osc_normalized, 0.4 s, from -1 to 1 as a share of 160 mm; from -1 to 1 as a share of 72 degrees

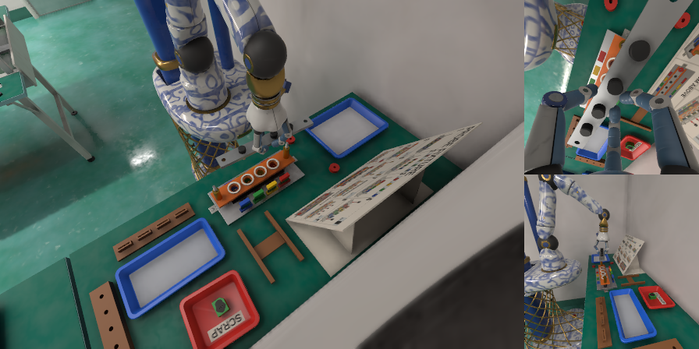R 404 16 187, -7 2 -100, 99 -9 -7, 30, tips 0 -31 147, 14 14 143, -13 14 142. Base. Camera 746 -204 678, -46 26 -85, 57 82 -5

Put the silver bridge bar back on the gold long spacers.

[-0.013, -0.270, -0.258, -0.003, 0.002, 0.071, 0.78, 0.000, 0.000, 0.000, 0.000, 0.000, 0.000, 0.000, 0.000, 0.000, 0.000, 0.000, 0.000]
